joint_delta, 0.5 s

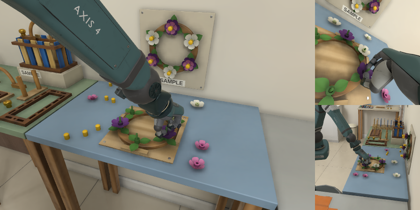R joints 43 15 124 3 7, 438 -330 38, 6 4 -100, 66 -75 0, 3, tips 17 33 106, 19 59 108, 6 44 66. Torso joints 487. Base. Camera -1 -280 407, 85 -4 -52, -4 -100 2

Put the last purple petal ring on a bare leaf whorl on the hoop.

R500500500500500504t500497500i500503500m500500503 B500500500
